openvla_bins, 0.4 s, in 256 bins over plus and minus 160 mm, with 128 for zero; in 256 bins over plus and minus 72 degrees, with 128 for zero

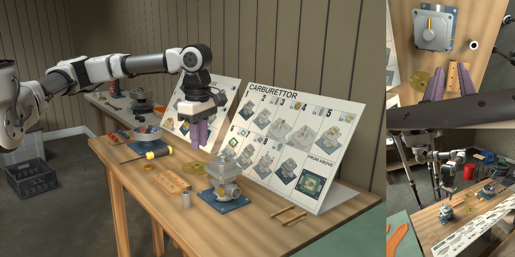R 16 39 830, 4 94 33, -60 28 -74, 24. Base. Camera 462, -3 -95 -32

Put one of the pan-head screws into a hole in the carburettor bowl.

85 156 151 127 101 119 46 128 128 128
